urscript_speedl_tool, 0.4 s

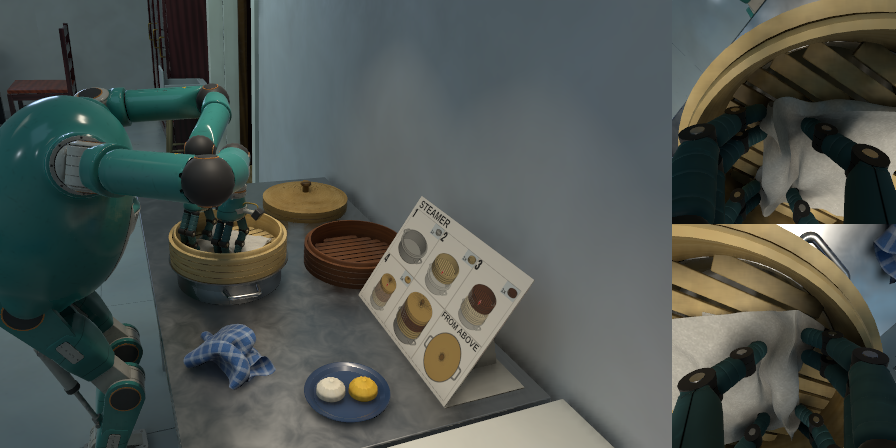R -219 644 1199, -3 100 -8, -42 -9 -90, 32, tips 0 -25 146, 12 24 147, -12 24 147. L -310 645 1249, -4 100 -9, 41 9 91, 32, tips 0 25 146, 12 -24 147, -12 -23 147. Base. Camera 764, 2 42 91, 100 -6 0

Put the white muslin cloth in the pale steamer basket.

speedl(in_tool([0.000, 0.000, 0.003, 0.00, 0.00, 0.00]), a=5) # right
rq_move(226) # right
set_thumb([0.000, 0.015, 0.000]) # right
set_index([0.000, -0.017, 0.000]) # right
set_middle([0.000, -0.017, 0.000]) # right
speedl(in_tool([0.000, 0.000, 0.006, 0.00, 0.00, 0.00]), a=5) # left
rq_move(225) # left
set_thumb([0.000, -0.016, 0.000]) # left
set_index([0.000, 0.014, 0.000]) # left
set_middle([0.000, 0.016, 0.000]) # left
set_base([0.000, 0.000, 0.000])
